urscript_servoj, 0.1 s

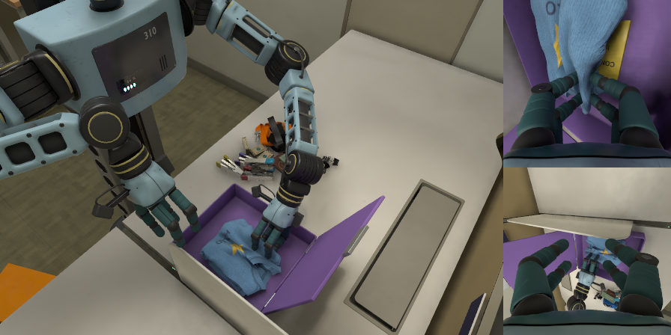R joints 119 69 -106 136 -100 79 67, 439 -218 1011, 46 1 -89, -89 0 -46, 49, tips 19 -33 131, 19 33 131, -19 32 131, -19 -33 131. L joints 63 18 -82 70 -86 53 131, 517 -55 784, 0 -60 -80, 0 80 -60, 6, tips 19 9 128, 19 -13 131, -19 -11 130, -19 8 128. Torso joints 653. Base. Camera 745 -386 1563, -40 50 -77, 78 62 0
servoj([2.0790, 1.2106, -1.8427, 2.3696, -1.7442, 1.3847, 1.1684]) # right
rq_move(142) # right
set_thumb([0.019, -0.033, 0.131]) # right
set_index([0.019, 0.033, 0.131]) # right
set_middle([-0.019, 0.032, 0.131]) # right
set_ring([-0.019, -0.033, 0.131]) # right
servoj([1.1033, 0.3212, -1.4359, 1.2248, -1.5089, 0.9314, 2.2802]) # left
rq_move(242) # left
set_thumb([0.019, 0.009, 0.128]) # left
set_index([0.019, -0.013, 0.131]) # left
set_middle([-0.019, -0.011, 0.130]) # left
set_ring([-0.019, 0.008, 0.128]) # left
set_torso([0.653])
set_base([0.000, 0.000, 0.0000])

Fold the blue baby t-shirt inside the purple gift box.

rq_move(141) # right
set_middle([-0.019, 0.033, 0.131]) # right
servoj([1.1581, 0.2889, -1.4902, 1.2132, -1.5674, 0.9896, 2.3689]) # left
rq_move(255) # left
set_thumb([0.019, -0.014, 0.114]) # left
set_index([0.019, 0.027, 0.101]) # left
set_middle([-0.019, 0.027, 0.101]) # left
set_ring([-0.019, -0.026, 0.101]) # left
